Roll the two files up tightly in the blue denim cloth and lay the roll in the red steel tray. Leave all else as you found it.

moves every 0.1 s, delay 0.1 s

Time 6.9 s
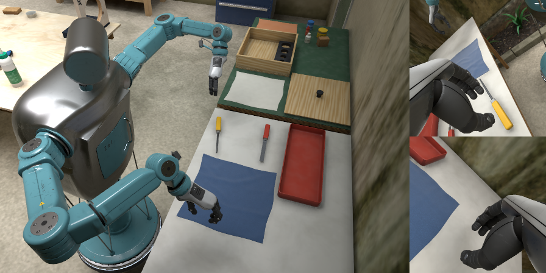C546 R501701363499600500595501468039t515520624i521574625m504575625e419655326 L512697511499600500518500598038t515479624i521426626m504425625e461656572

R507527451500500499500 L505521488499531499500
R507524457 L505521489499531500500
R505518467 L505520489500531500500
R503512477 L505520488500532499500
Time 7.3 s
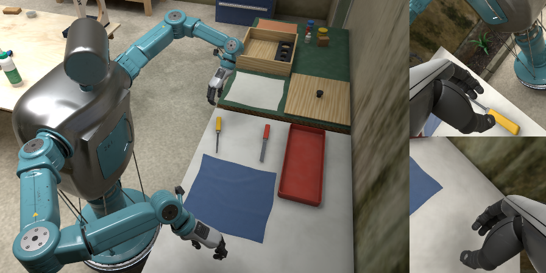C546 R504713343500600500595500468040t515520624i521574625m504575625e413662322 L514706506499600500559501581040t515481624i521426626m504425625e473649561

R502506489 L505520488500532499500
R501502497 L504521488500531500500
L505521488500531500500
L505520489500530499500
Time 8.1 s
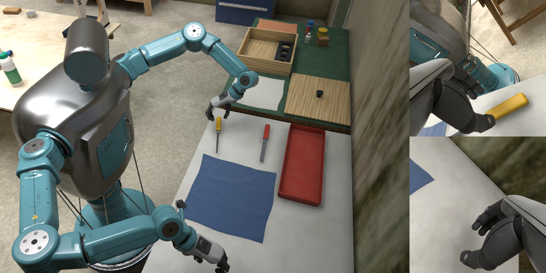C546 R505716337500600500595500468040t515520624i521574625m504575625e412664322 L517722496499600500600501505040t515481624i521426626m504425625e492651535

L501504498500507499500
hold
hold
hold
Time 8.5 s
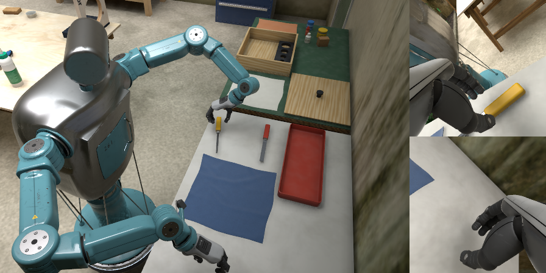C546 R505716337500600500595500468040t515520624i521574625m504575625e412664322 L518725495500600500600500492040t515481624i521426626m504425625e494652531

L498508507500499500500
L497517513
L497523511500499500500
L499522505
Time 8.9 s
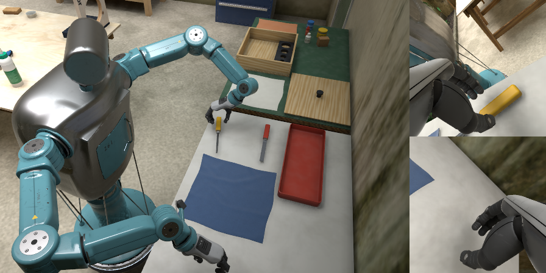C546 R505716337500600500595500468040t515520624i521574625m504575625e412664322 L517728497500600500600500493040t515481624i521426626m504425625e493653533

L500518501
L500513500
hold
L500503500
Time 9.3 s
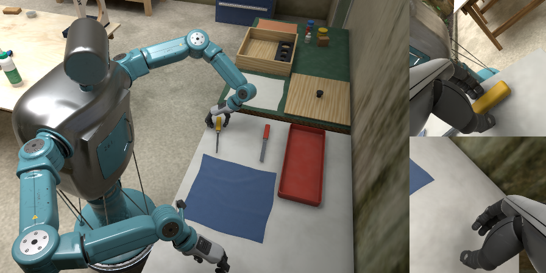C546 R505716337500600500595500468040t515520624i521574625m504575625e412664322 L517736499500600500600500493040t515481624i521426626m504425625e494657533

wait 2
R500500500 L500502501t500497500i500503500m500503500
L500500500t500494500i500506500m500505500
Lm500505500
Lt500495500i500506500m500505500
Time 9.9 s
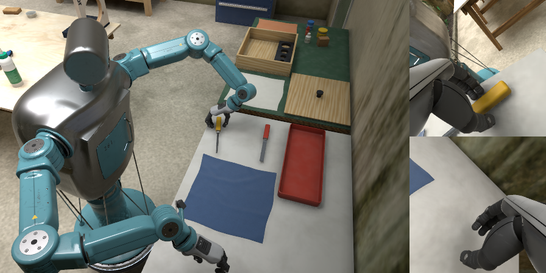C546 R505716337500600500595500468040t515520624i521574625m504575625e412664322 L517735499500600500600500493036t515479624i521428626m504428625e494657533

Lt500496500i500506500m500505500
Lt500496500i500506500m500505500
Lt500496500i500507500m500505500
Lt500496500i500507500m500505500
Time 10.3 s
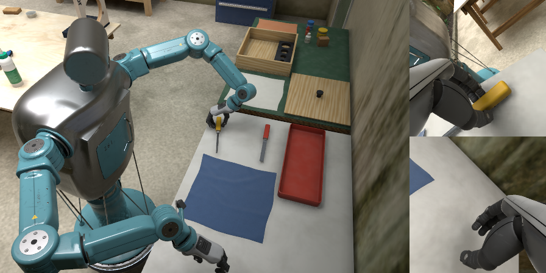C546 R505716337500600500595500468040t515520624i521574625m504575625e412664322 L517735499500600500600500493023t515473624i521435626m504434625e494657533

Lt500501500i500507499m500505500
Lt500497499i500504498m500501499
Lt501490498i499506498m500501499
Lt502483495i499507497m500502498
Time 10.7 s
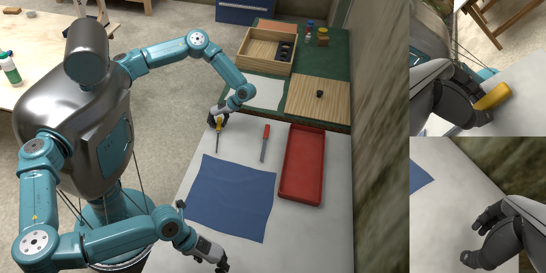C546 R505716337500600500595500468040t515520624i521574625m504575625e412664322 L517735499500600500600500493019t515474625i521440626m504439626e494657533

Lt502483495i499509497
Li500510497m500505499
L500498500
L500489501m500505498
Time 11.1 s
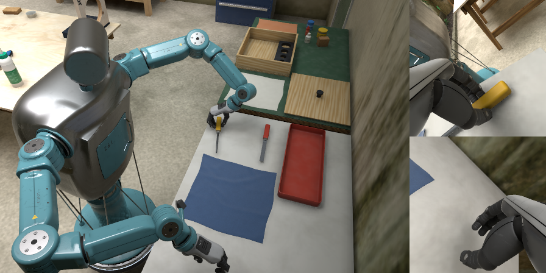C546 R505716337500600500595500468040t515520624i521574625m504575625e412664322 L517735499500600500600500493017t515470624i521439626m504438625e494656533

L500477500500498500500i499511496
L500467499500493500500
L499464500500486500500
L499474500500478500500
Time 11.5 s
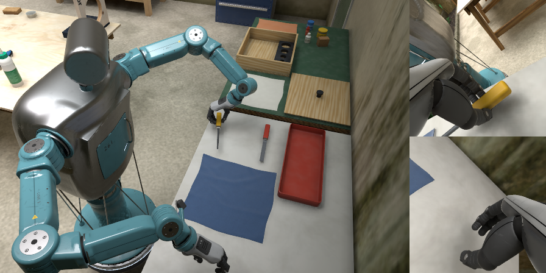C546 R505716337500600500595500468040t515520624i521574625m504575625e412664322 L517725498500600500600500500017t515471624i521439626m504438625e491651537

L498487499500472501500
L498494499500469501500
L498494500500469500500
L498494500500469500500
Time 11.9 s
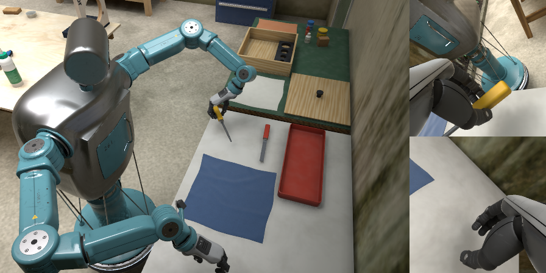C546 R505716337500600500595500468040t515520624i521574625m504575625e412664322 L516719498500600500592500540017t515471624i521439626m504438625e487650546

L498494499500469500500
L498494499499469500500
L498494499499469500500
L498494499500469500500
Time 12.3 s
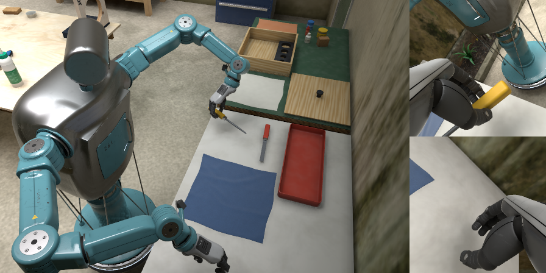C546 R505716337500600500595500468040t515520624i521574625m504575625e412664322 L515717498500600500569500573017t515471624i521439626m504438625e481650553

L498494499500470500500
L498494500500470500500
L498494500499469500500
L498494499499469500500
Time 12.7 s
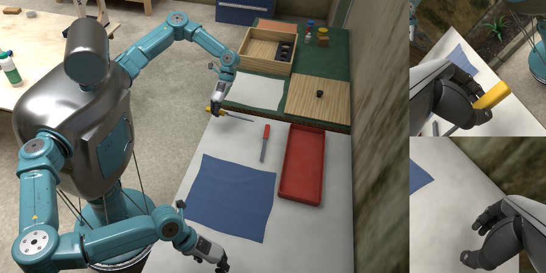C546 R505716337500600500595500468040t515520624i521574625m504575625e412664322 L515715498500600500530500595017t515471624i521439626m504438625e472652563

L498494499500469500500
L498494499500469500500
L498493499500469500500
L498493499500469501500
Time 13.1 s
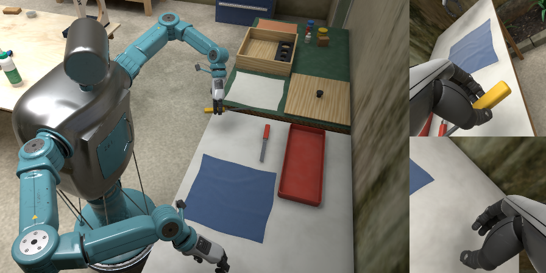C546 R505716337500600500595500468040t515520624i521574625m504575625e412664322 L514712497500600500480500598017t515471624i521439626m504438625e460659572

L498494499500469501500
L498495499499471500500
L499495499499474500500
L499496500500480500500
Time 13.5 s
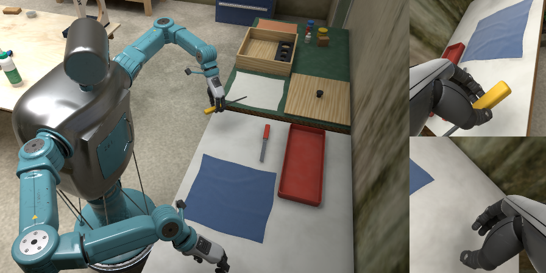C546 R505716337500600500595500468040t515520624i521574625m504575625e412664322 L513710497500600500444500583017t515471624i521439626m504438625e457663575

L499497500500486500500
L500498500500492500500
L500499500
hold
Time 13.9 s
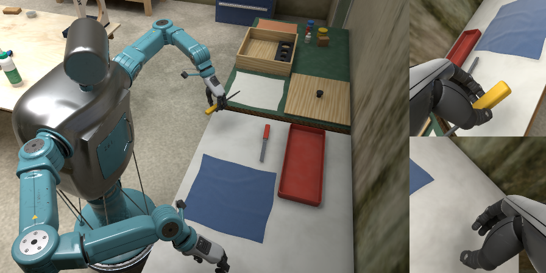C546 R505716337500600500595500468040t515520624i521574625m504575625e412664322 L513708497500600500427500568017t515471624i521439626m504438625e456664575

hold
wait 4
Lt500485496
Le500502500
Re499496500
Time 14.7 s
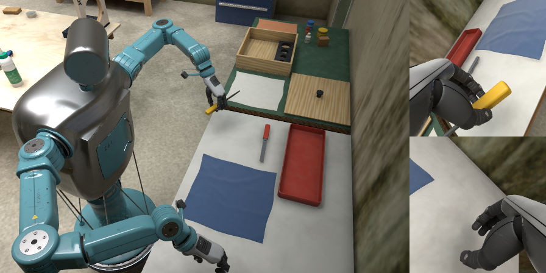C546 R505716337500600500595500468040t515520624i521574625m504575625e412664322 L513709497500600500427500569017t515471624i521439626m504438625e456664575

Le500500500
Le500500500
hold
hold
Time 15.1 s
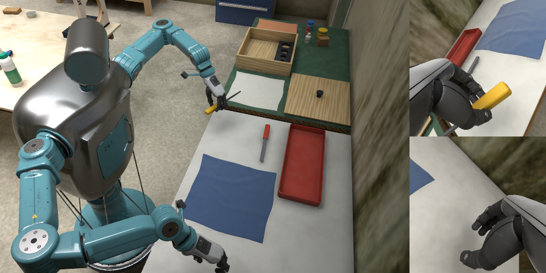C546 R505716337500600500595500468040t515520624i521574625m504575625e412663322 L513709497500600500427500569017t514471624i521439625m504438625e456665575

hold
L502507504498498496500
L505516509497494492500
L507522513495492488500t502485496i500510497
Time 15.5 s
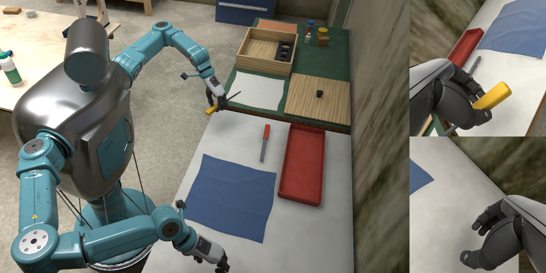C546 R505716337500600500595500468040t515520624i521574625m504575625e412663322 L514711498504600498426504567017t514471624i521439625m504438625e455667575

L507524515494491486500
L506522513495492488500
L505516510497494491500
L503508505498497495500
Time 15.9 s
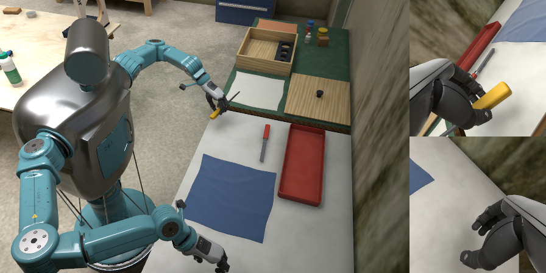C546 R505716337500600500595500468040t515520624i521574625m504575625e412663322 L517720503521597492421522557017t514471624i522440626m504438625e443689577

hold
L500500500
hold
hold
Le500504498
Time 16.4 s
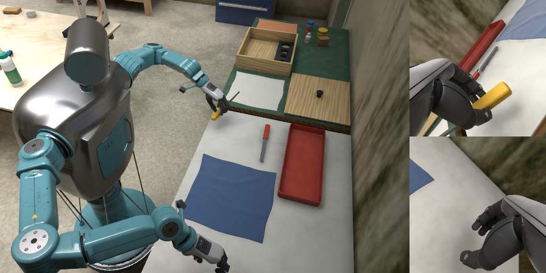C546 R505716337500600500595500468040t515520624i521574625m504575625e412663322 L518721504524597491420525555017t514471624i522440626m504438625e440693576

Lt503484496e500512495
Le500517493
L500501491500499501500e508514492
L501500479e521502493
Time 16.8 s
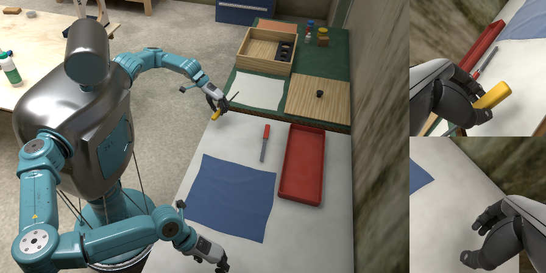C546 R505716337500600500595500468040t515520624i521574625m504575625e412663322 L518721504524597491420525555017t515471624i522439626m504438625e440697574

L501499469501498502500e533492493
L501500465501497503500e538498487
L502500463500496502500e537520473
L502501455500496503500e540540455
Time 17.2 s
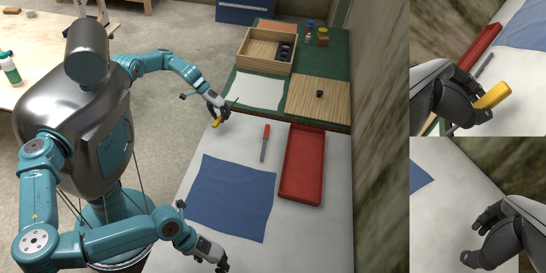C546 R505716337500600500595500468040t515520624i521574625m504575625e412663322 L518722489521598494417521551017t515471624i522439626m504438625e455700567

L503500444500496503500e545542439
L503499437500496504500e547530432
L502499436501496504500e542518431
L502499437501496503500e534511431
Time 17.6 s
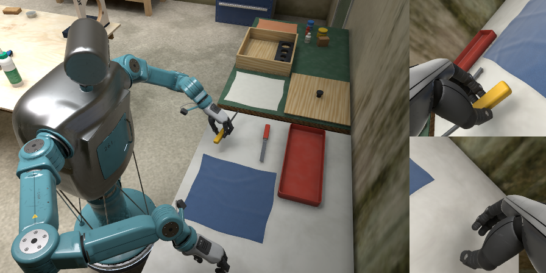C546 R505716337500600500595500468040t515520624i521574625m504575625e412663322 L519722464515599496413516546017t515471624i522439626m504438625e474714540

L502499438500496503500
L503500438500496504500
L503500438501496504500
L502500438501495504500
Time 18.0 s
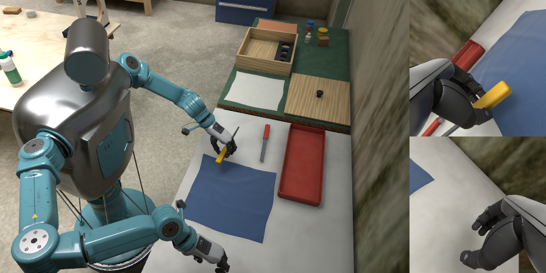C546 R505716337500600500595500468040t515520624i521574625m504575625e412663322 L520722441511599497409511541017t515471624i522439626m504438625e482715518

L502500438500495504500e511483443
L502500437500496504500e515469452
L503500438500496503500e514461454
L503500441499495503500e504467452
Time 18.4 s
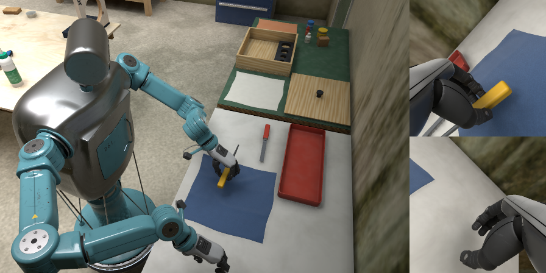C546 R505716337500600500595500468040t515520624i521574625m504575625e412663322 L520722411505600500406504534017t515471624i522439626m504438625e488703487

L503501445499495504500e496470452
L502506456499497503500e495474463
L502512470499498502500e496482477
L502519484e498492490
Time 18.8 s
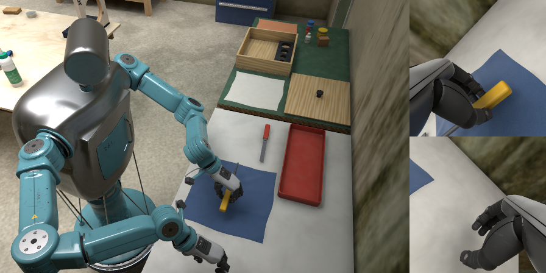C546 R505716337500600500595500468040t515520624i521574625m504575625e412663322 L521724394501600501404500529017t515471624i522439626m504438625e487694473

L502522493e500498499
L501522499e502500504
L500520501e503500505
L500513500e502499503
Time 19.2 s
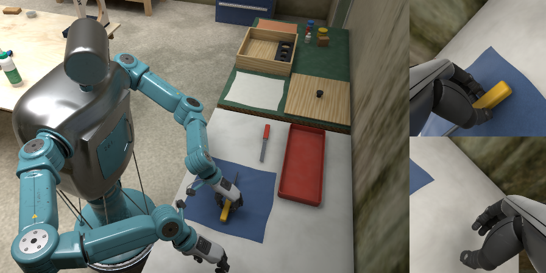C546 R505716337500600500595500468040t515520624i521574625m504575625e412663322 L521732391500600500404500529017t515471624i522439626m504438625e486691470

L500505500
hold
hold
Lt501486496i499510497
L500499500t500494499i499504499m500502500e502495500
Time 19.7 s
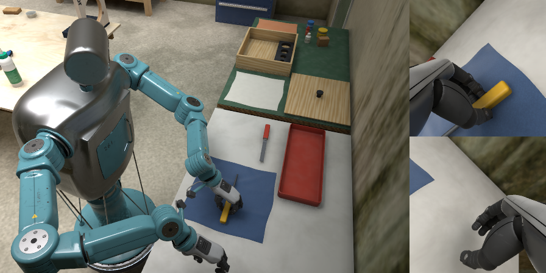C546 R505716337500600500595500468040t515520624i521574625m504575625e412663322 L521735391500600500404500529017t515471624i522439626m504438625e487691471

L500498500t500501500i500499500m500499500e503492500
L500496500t500501500e504491500
L500487500t500501500i500498500m500498500e505486501
L501476502t500502500i500498500m500498500e507481502
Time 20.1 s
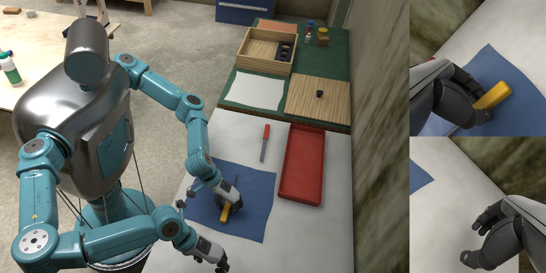C546 R505716337500600500595500468040t515520624i521574625m504575625e412663322 L521734391500600500404500529020t515473625i522438626m504437625e488689471

L507470513t500504500i500496500m500496500e510484512
L513472527t500508500i500489500m500491500
L520483541m500491500
L525495550500499500500
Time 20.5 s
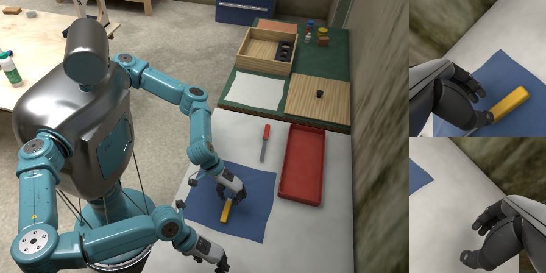C546 R505716337500600500595500468040t515520624i521574625m504575625e412663322 L525722398500600500404500529033t515478625i522430626m504430625e494682481

L527501554
L526502555e509501550
L526502555501499501500e506499549
L527502555e502500547
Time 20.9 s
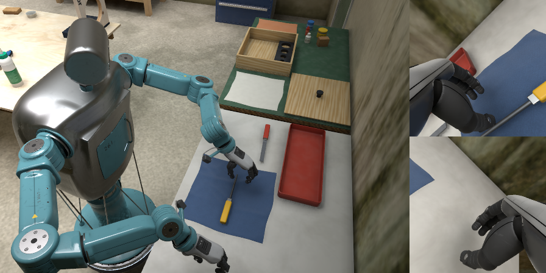C546 R505716337500600500595500468040t515520624i521574625m504575625e412663322 L535722418500600499404501528040t515481625i522426626m504426625e497684497

L527503554e499501545
L526502554e496499544
L526502554500499500500e494498541
L527502554
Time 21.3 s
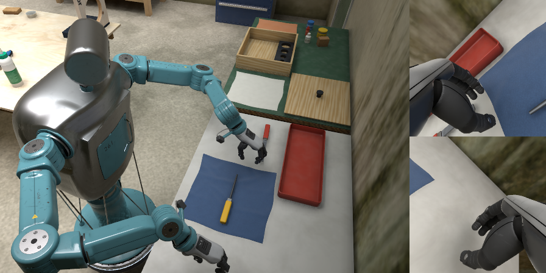C546 R505716337500600500595500468040t515520624i521574625m504575625e412663322 L548723444500600500404500527040t515481625i522426626m504426625e497683521

L527503555
L527502555
L526502555500499500500
L526502554
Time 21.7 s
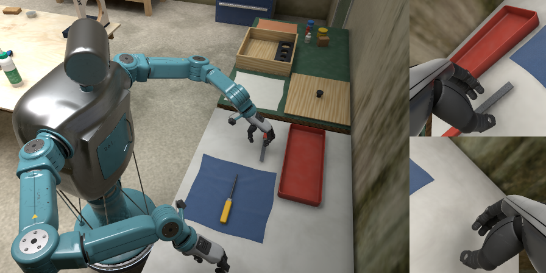C546 R505716337500600500595500468040t515520624i521574625m504575625e412663322 L558724464500600500404500526040t515481625i522426626m504426625e494683532

L525502551e492494520
L523501546
L517500535
L511501524
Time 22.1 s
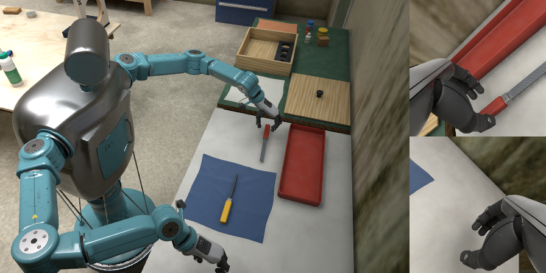C546 R505716337500600500595500468040t515520624i521574625m504575625e412663322 L568724486500600500403500526040t515481625i522426626m504426625e490681541

L506501512
hold
L500500500
hold
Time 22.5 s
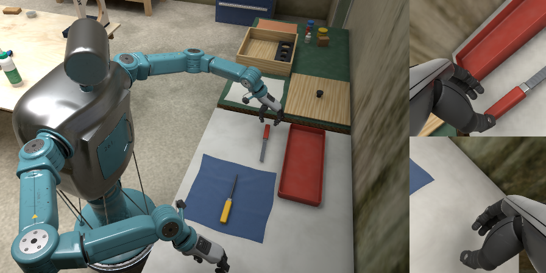C546 R505716337500600500595500468040t515520624i521574625m504575625e412663322 L571725492500600500403500526040t515481625i522426626m504426625e489681542

L500501498500499500500
L498508491
L497515484
L497521486
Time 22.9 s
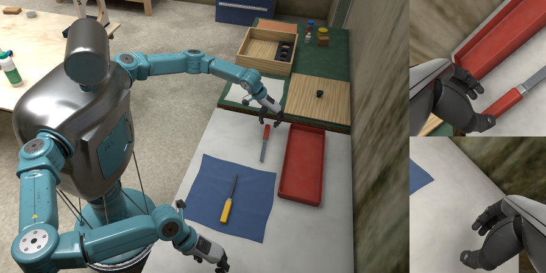C546 R505716337500600500595500468040t515520624i521574625m504575625e412663322 L571727490500600500403500525040t515481625i522426626m504426625e490682542

L498523492
L500519498
L500513499
L500507500
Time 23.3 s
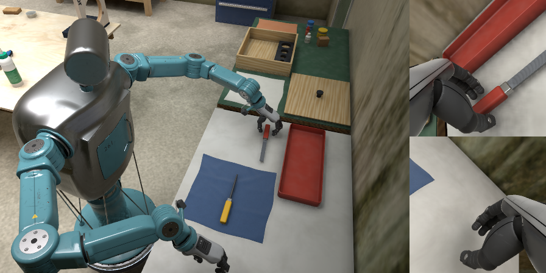C546 R505716337500600500595500468040t515520624i521574625m504575625e412663322 L570736487500600500403500525040t515481625i522426626m504426625e490686539

hold
Li500500499
hold
L500503500t500496500i500504500m500503500
L500502500t500494500m500505500
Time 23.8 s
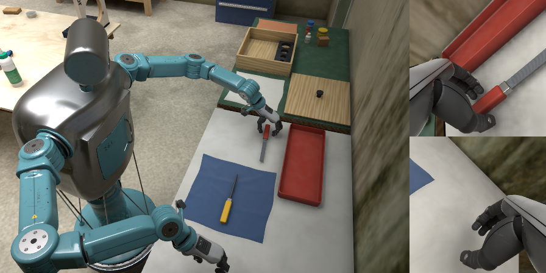C546 R505716337500600500595500468040t515520624i521574625m504575625e412663322 L570736487500600500403500525039t515481625i521427625m504426625e490686539

L500500500i500504500m500505500
Lt500494500i500506500m500505500
Lt500494500i500506500m500505500
Lt500494500i500505500m500505500
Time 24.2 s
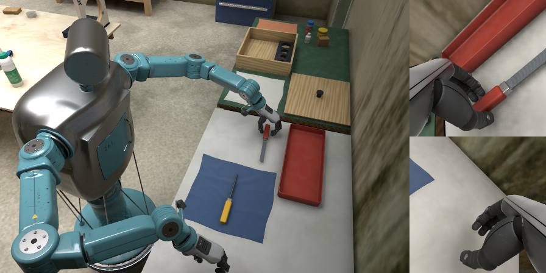C546 R505716337500600500595500468040t515520624i521574625m504575625e412663322 L570735487500600500403500525028t515475625i521432626m504432625e490686539

Lt500494500i500506500m500505500
Lt500494500i500506500m500505500
Lt500499500i500506500m500501500
Lt501493498i499503499m500502499
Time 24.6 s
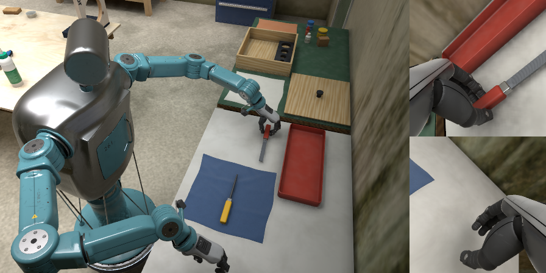C546 R505716337500600500595500468040t515520624i521574625m504575625e412663322 L570735487500600500403500525019t515472625i522438626m504437626e490686539

Lt501487496i499506497m500503498
Lt501482494i499508496m500505498
Lt501484495i500509497
Lt501484495i500510497m501506498
hold
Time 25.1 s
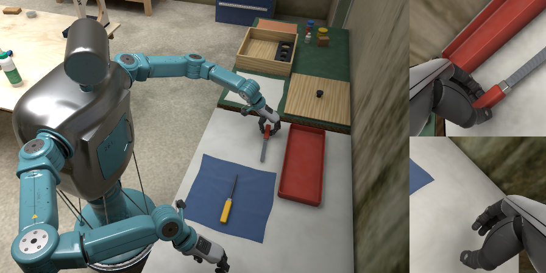C546 R505716337500600500595500468040t515520624i521574625m504575625e412663322 L570736487500600500403500525017t515470624i521438625m504437625e490686539

R501500501 L500498500
R508502504 L500489500
R517503509 L499477498
R527505514 L496467490e504485499
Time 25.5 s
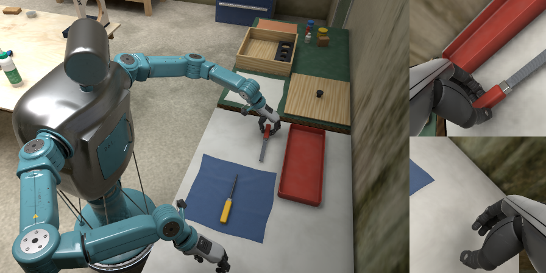C546 R507717338500600500595500468040t515520624i521574625m504575625e415663323 L570733487500600500403500525017t515470624i522438625m505437625e490685539

R535507518 L491465479
R541509521 L485477464500501500500
R543509522 L480492452500502500500
R540508521 L478500446500502500500
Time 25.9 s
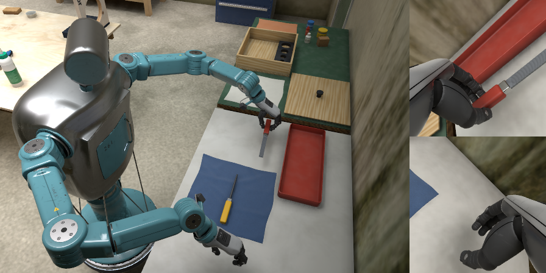C546 R522719346500600500595500468040t515520624i521574625m504575625e432665333 L565722476500600500403500526017t515470624i522438625m505437625e493681535

R535506518 L477501445500502500500
R526504513 L477501445500502501500e509502469
R518504509 L477501445500502501500e509499466
R509502504 L477500446500502500500e507500464
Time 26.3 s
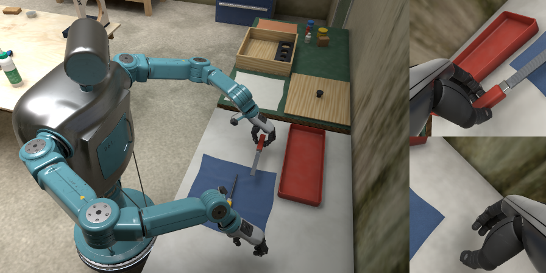C546 R535722352499600500595501468040t515520624i521574625m504575625e441667341 L557722456500600500404500528017t515469624i522438625m505437625e496683525

L477501447500502500500e505501462
L479501450500502500500e503501463
L481503456
L487509469500501500500
